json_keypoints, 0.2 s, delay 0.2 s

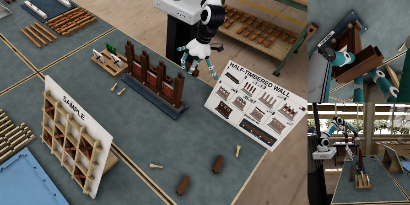R 507 455 334, 21 -10 -97, 97 -7 21, 29, tips 0 -25 144, 116 -38 126, 13 17 150, -13 17 150, -115 -38 127. Base. Camera 1117 806 1007, -43 -41 -81, -68 73 -1
{"arm": {"points": [482.0, 466.9, 450.4, 482.8, 456.4, 328.3, 531.0, 453.1, 338.9], "thumb": [0.0, -25.1, 143.5], "index": [115.9, -37.9, 125.9], "middle": [13.2, 17.1, 149.8], "ring": [-13.1, 17.0, 150.1], "little": [-115.4, -37.6, 126.6]}, "base": [0.0, 0.0, 0.000]}

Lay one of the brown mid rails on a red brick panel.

{"arm": {"points": [510.3, 375.6, 456.7, 519.5, 374.8, 335.9, 553.2, 374.6, 343.3], "thumb": [0.0, -19.8, 140.9], "index": [116.1, -38.0, 125.9], "middle": [11.5, 12.6, 148.0], "ring": [-11.6, 12.6, 148.4], "little": [-115.5, -37.6, 126.5]}}
